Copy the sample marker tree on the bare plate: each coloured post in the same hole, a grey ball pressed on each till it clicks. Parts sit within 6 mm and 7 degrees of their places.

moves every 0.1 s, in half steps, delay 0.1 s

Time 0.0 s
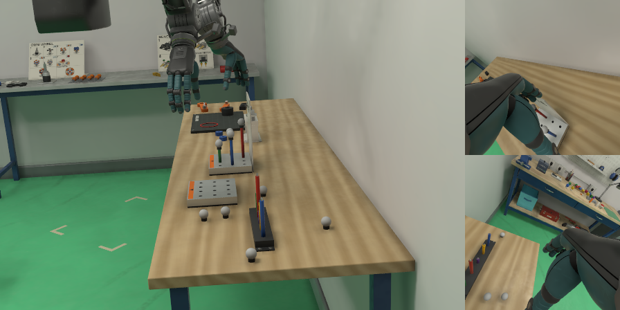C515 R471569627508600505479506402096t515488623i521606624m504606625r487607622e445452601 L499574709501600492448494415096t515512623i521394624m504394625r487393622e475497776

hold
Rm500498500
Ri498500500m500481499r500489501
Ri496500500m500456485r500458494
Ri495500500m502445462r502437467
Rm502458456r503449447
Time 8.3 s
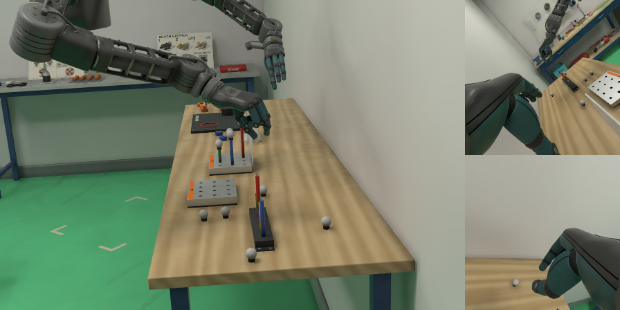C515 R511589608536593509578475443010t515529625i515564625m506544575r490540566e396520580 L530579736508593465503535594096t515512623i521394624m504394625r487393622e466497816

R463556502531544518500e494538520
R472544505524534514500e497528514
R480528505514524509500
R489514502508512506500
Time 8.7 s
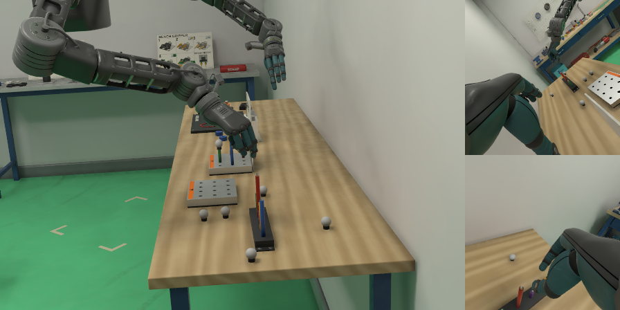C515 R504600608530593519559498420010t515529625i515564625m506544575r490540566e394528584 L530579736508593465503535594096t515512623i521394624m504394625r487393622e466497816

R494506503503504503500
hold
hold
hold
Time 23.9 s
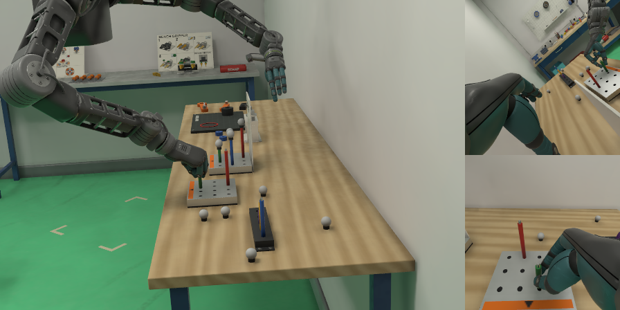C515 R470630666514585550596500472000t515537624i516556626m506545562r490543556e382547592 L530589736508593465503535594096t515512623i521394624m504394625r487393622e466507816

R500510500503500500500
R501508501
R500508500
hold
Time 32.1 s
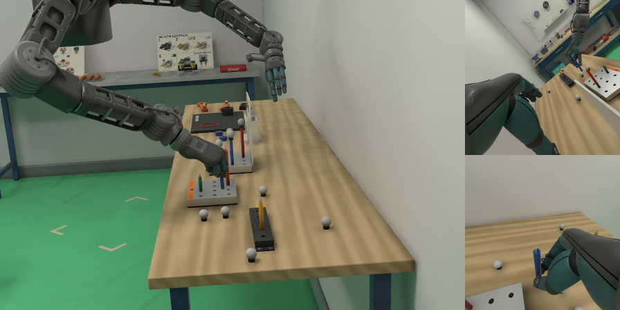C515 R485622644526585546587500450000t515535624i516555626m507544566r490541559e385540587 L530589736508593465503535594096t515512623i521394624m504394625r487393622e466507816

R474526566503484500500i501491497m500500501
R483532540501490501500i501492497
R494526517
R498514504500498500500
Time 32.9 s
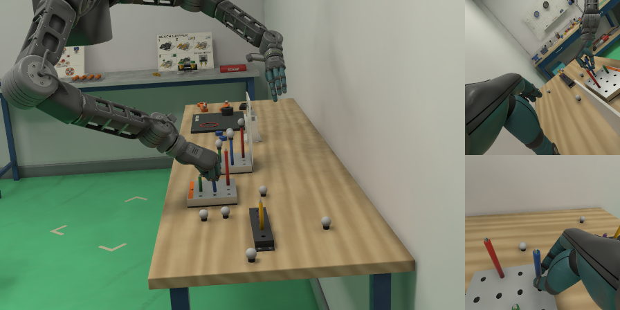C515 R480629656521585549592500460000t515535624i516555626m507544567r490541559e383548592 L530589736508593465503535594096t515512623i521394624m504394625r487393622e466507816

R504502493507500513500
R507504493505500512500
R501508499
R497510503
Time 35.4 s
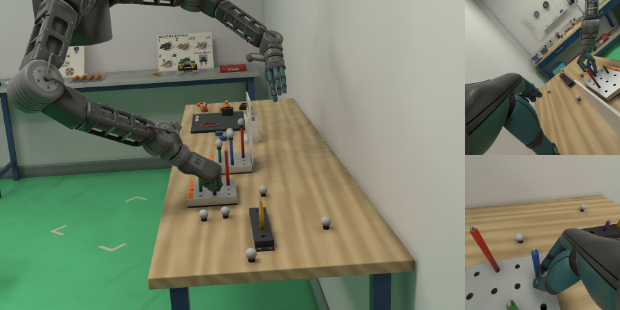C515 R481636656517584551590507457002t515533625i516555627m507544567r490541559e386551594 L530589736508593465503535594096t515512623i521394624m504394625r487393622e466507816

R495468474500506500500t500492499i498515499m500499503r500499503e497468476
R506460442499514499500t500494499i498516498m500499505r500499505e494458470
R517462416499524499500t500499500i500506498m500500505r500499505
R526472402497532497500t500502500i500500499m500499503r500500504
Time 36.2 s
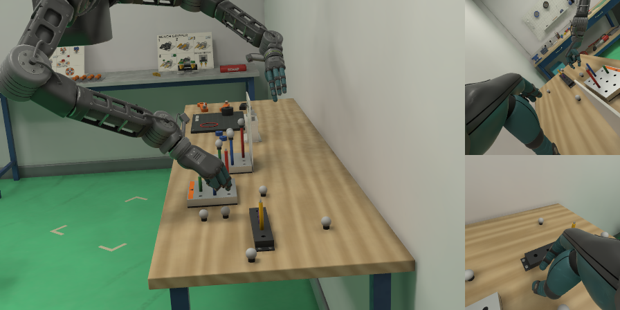C515 R488626628534585541572505430011t515529624i515566625m506543573r490540565e382542588 L530589736508593465503535594096t515512623i521394624m504394625r487393622e466507816

R533490409496542498500
R534490408496540498500
R536490404496540498500e514518509
R539494404496538498500e522518509
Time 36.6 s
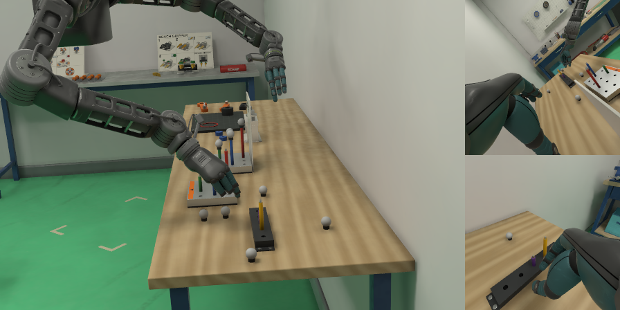C515 R495624608545585528549502413011t515529624i515566625m506543574r490540566e382545590 L530589736508593465503535594096t515512623i521394624m504394625r487393622e466507816

R540500411496534498500e528522512
R538510435497526500500e529528517
R530520459497516500500e528530518
R519516482499508499500e518520513
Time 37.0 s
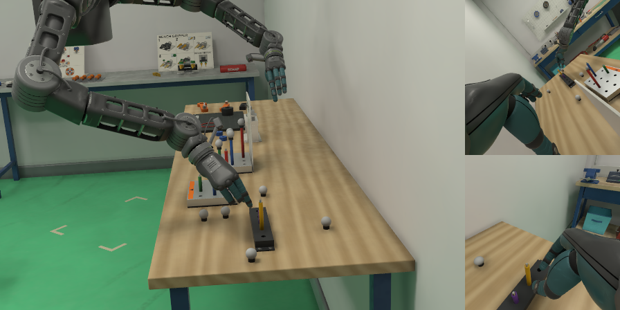C515 R502625592550585516530501404011t515529624i515566625m506543574r490540566e387549592 L530589736508593465503535594096t515512623i521394624m504394625r487393622e466507816

hold
hold
hold
hold
R507514502
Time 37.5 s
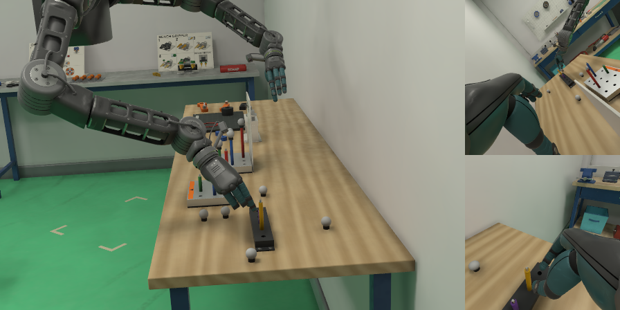C515 R504626591551585515527500404011t515529624i515566625m506543574r490540566e389551594 L530589736508593465503535594096t515512623i521394624m504394625r487393622e466507816

R515528505
R522538506
R522538506
R518534505
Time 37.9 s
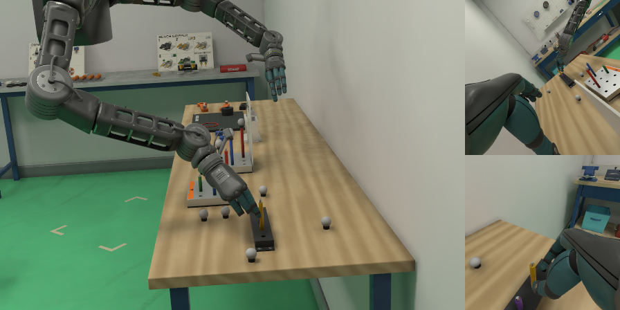C515 R507632591551585515528500404011t515529624i515566625m506543574r490540566e392555597 L530589736508593465503535594096t515512623i521394624m504394625r487393622e466507816

R513526505
R508514503
hold
hold
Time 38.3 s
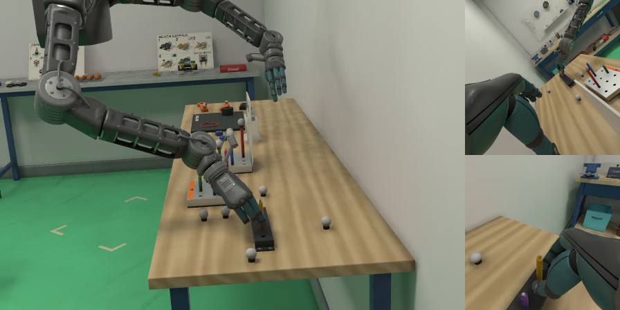C515 R510636592551585515527500404011t515529624i515566625m506543574r490540566e395559601 L530589736508593465503535594096t515512623i521394624m504394625r487393622e466507816

hold
Rt500504500i500495500
hold
Rt500504500i500495500
Rt500504500i501495500
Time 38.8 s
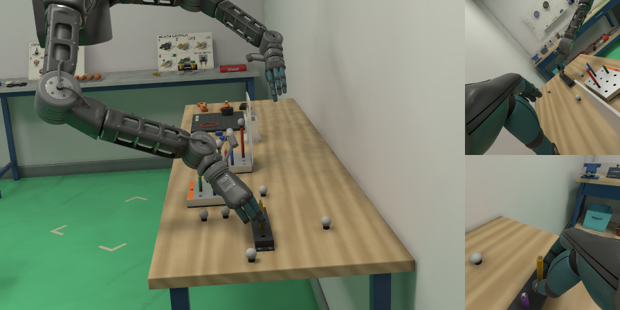C515 R510636592551585515527500404007t515531624i515562625m506543574r490540566e395559601 L530589736508593465503535594096t515512623i521394624m504394625r487393622e466507816

Rt500504500i501495500
Rt500504500i501495500
Rt500504500i500495500
Rt500503499i500496499
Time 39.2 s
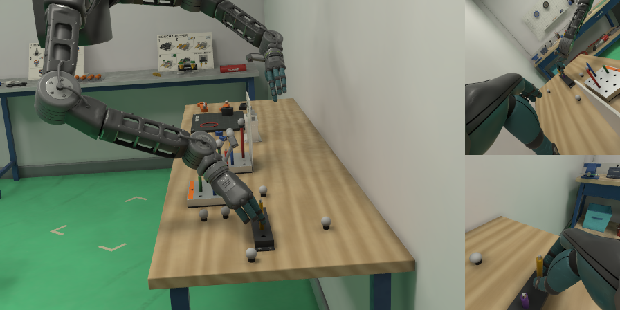C515 R510636592551585515527500404001t515535625i516558626m506543574r490540566e395559601 L530589736508593465503535594096t515512623i521394624m504394625r487393622e466507816

Rt501507497i501492496m500500498r500500498
Rt501511496i502489495m501500497r500500497
R500498500
R500478500t501512497m500500497r500500497
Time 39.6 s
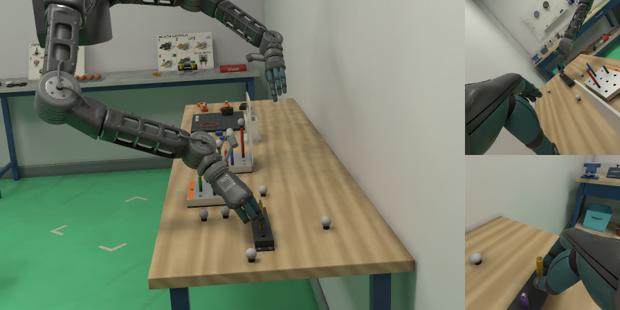C515 R510636592551585515527500404000t515535624i516556625m506544572r490540564e395559601 L530589736508593465503535594096t515512623i521394624m504394625r487393622e466507816

R498458504m500500497r500500497e494478479
R489440529m500500497
R479434563m500500497r500500497
R471440592
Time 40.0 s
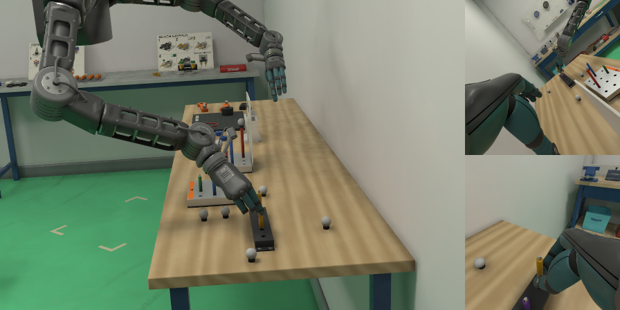C515 R509629594551585514527500404000t515536624i516556625m506544569r490540561e393556598 L530589736508593465503535594096t515512623i521394624m504394625r487393622e466507816

R468448604m500500497r500501497e477506508
R468452606e483512514
R465454606m500500497r500501498e487516518
R465458609e489524529
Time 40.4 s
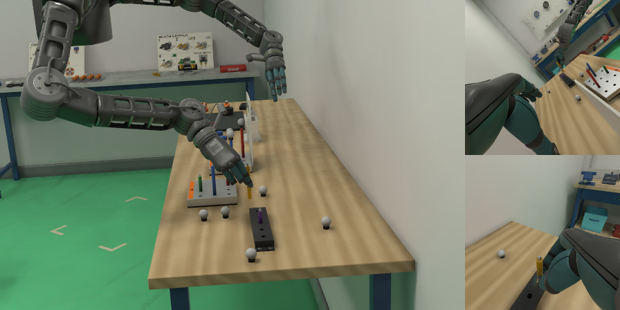C515 R503618613551585514527500404000t515536624i516556625m507544566r490541558e388556599 L530589736508593465503535594096t515512623i521394624m504394625r487393622e466507816

R465464609e493530537
R466474613m500501498r500501499e496536545
R465490615e500540552
R465506615e499542561
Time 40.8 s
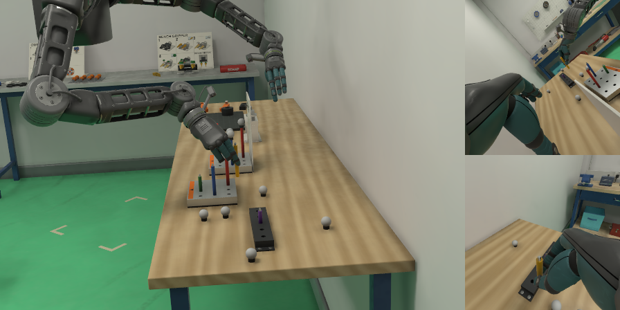C515 R496611635551585514527500404000t515536624i516556625m507544564r490542556e386562606 L530589736508593465503535594096t515512623i521394624m504394625r487393622e466507816

R464520613e499540566
R464532611e498538571
R464538611e499534572
R465540609e499532572
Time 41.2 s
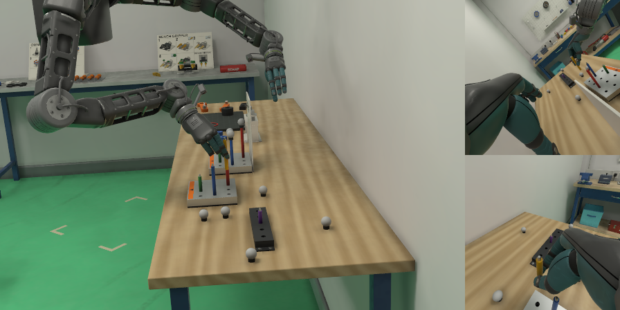C515 R488614658550585514527500404000t515536624i516556625m507545562r490543556e386570618 L530589736508593465503535594096t515512623i521394624m504394625r487393622e466507816

R465540606e500528574
R468544598e500524568
R473544583e501516559
R483542555501500501500e501510540
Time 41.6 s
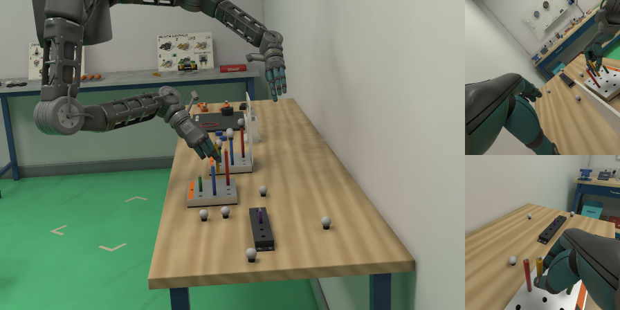C515 R482622679550585514528500404000t515536624i516556625m507545562r490543556e386576633 L530589736508593465503535594096t515512623i521394624m504394625r487393622e466507816

R491536528
R497524508
hold
hold
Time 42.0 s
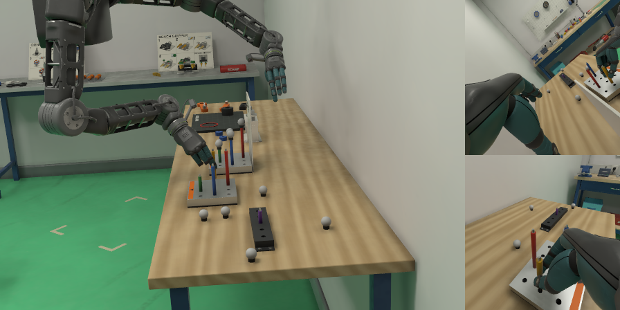C515 R479629687550585514527500404000t515536624i516556625m507545562r490543556e386577639 L530589736508593465503535594096t515512623i521394624m504394625r487393622e466507816

hold
hold
R499504499504500502500
R497510497508500500500
R499510496507500502500
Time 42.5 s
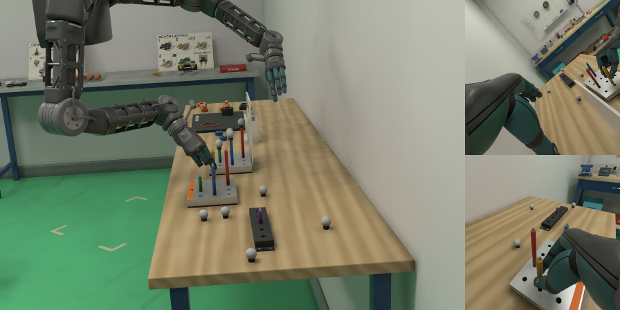C515 R479630687550585515528501404000t515536624i516556625m507545562r490543556e386577639 L530589736508593465503535594096t515512623i521394624m504394625r487393622e466507816

R499510499
R501508501
R500508500
hold
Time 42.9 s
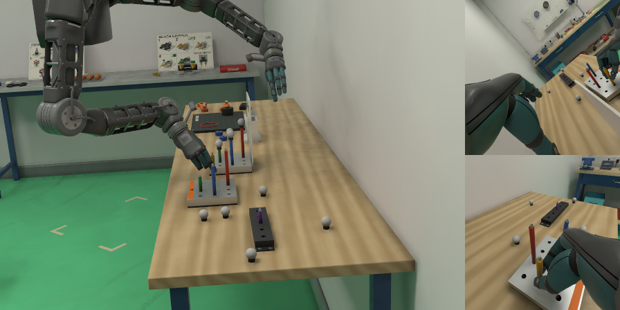C515 R479632687549585518528505404000t515536624i516556625m507545562r490543556e385577638 L530589736508593465503535594096t515512623i521394624m504394625r487393622e466507816

hold
R500500500
hold
hold
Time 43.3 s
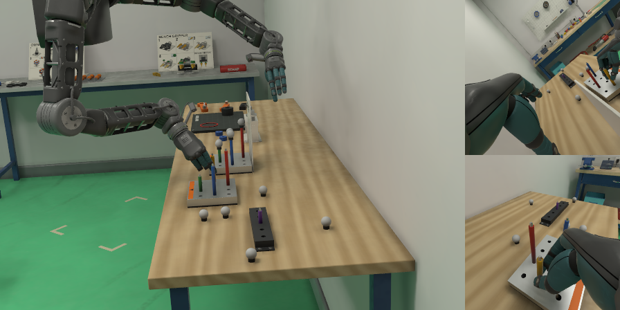C515 R479632686549585518528505404000t515536624i516556625m507545562r490543556e385577638 L530589736508593465503535594096t515512623i521394624m504394625r487393622e466507816

R500506500
R500514500
R500518500t502512496i501491497
R500518500
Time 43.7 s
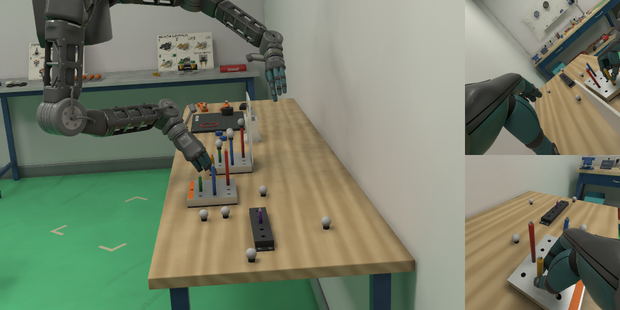C515 R479633686549585518527505404000t515536624i516556625m507545562r490543556e385577638 L530589736508593465503535594096t515512623i521394624m504394625r487393622e466507816

R500516500
R500510500
R500504500
hold
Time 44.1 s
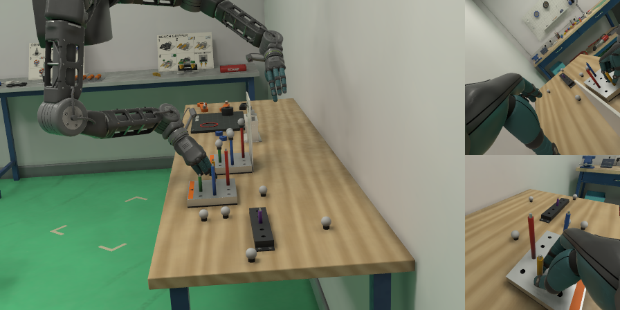C515 R479636687549585518527505404000t515537624i516557625m507545562r490543556e386577639 L530589736508593465503535594096t515512623i521394624m504394625r487393622e466507816

hold
R500502500500498500500t501505498i501495498
R500502500500496500500t499500500i500500501
R499500499500494500500t500498500i500502500
R499498499500494500500t500496500i499504500
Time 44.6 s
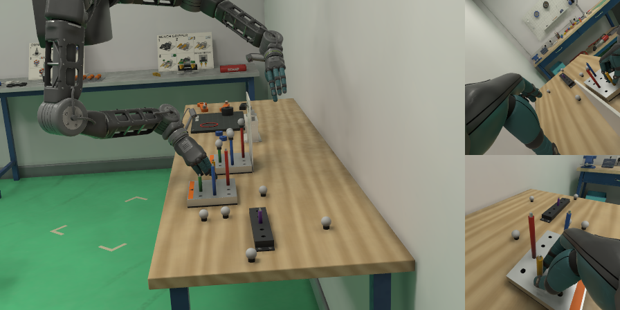C515 R479637687549585519529505404000t515536624i516557626m507545562r490543556e386577638 L530589736508593465503535594096t515512623i521394624m504394625r487393622e466507816

R490484495t500493500i499507499m500500502r500499502
R482464489t500493500m500499507r500499505
R473442471500498500500t500496500m500499505r500499505e476482454
R471428448500496500500t500499500m500499507r500499506e473474433
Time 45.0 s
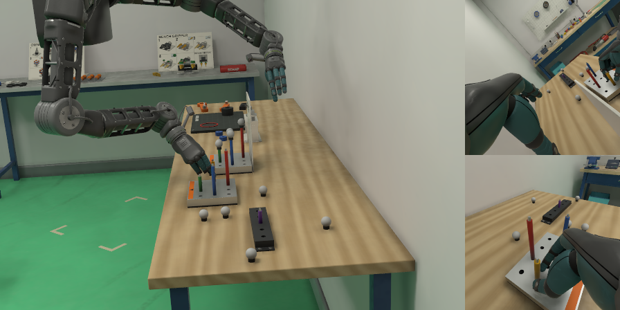C515 R477633686548585520531505405009t515530624i515564625m507544565r490542558e384576636 L530589736508593465503535594096t515512623i521394624m504394625r487393622e466507816

R480428423499494499500m500500505r500499505e473464416
R489438406499494499500m500500505r500499504e478454409
R501448395499494499500e485444402
R507454390497494500500m499500502r500500501e491436402
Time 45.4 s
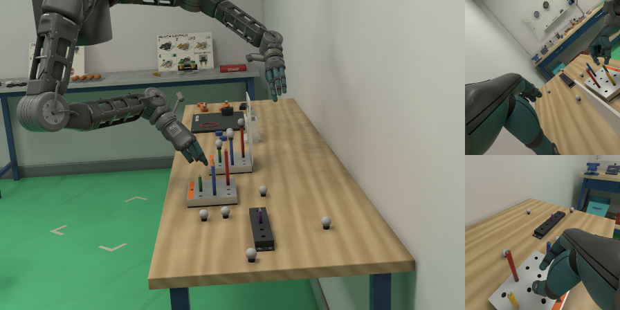C515 R473620672548585521535504406011t515529624i515565625m507543572r490540565e378569620 L530589736508593465503535594096t515512623i521394624m504394625r487393622e466507816

R511458389497494500500r500500501e496428402
R514462389497494500500e501418404
R519472389499494499500e506412410
R528482389497492500500e514410418
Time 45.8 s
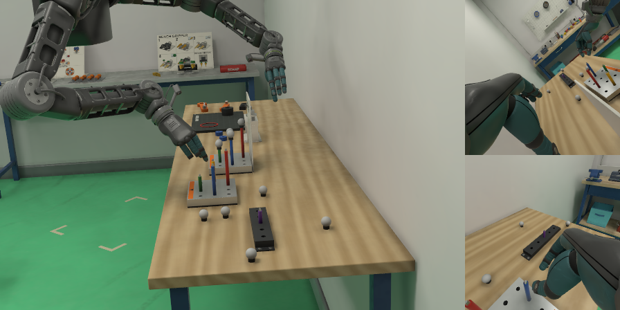C515 R474611650547585522539503408011t515529624i515565625m506543574r490540566e377555600 L530589736508593465503535594096t515512623i521394624m504394625r487393622e466507816

R539498392497492500500e521420434
R550512396497492500500e526434451
R556528401500494500500e528456468
R560536406500494500500e529476481
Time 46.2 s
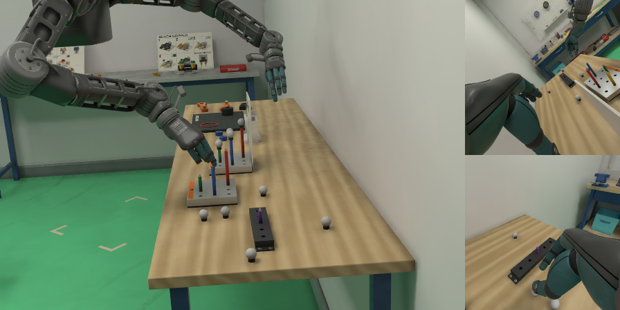C515 R482610629546585524544501410011t515529624i515565625m506543574r490540566e381539587 L530589736508593465503535594096t515512623i521394624m504394625r487393622e466507816

R563540409497494500500e530494491
R562542412497494500500e533504497
R562544420497494500500e531516504
R556546431e531526510
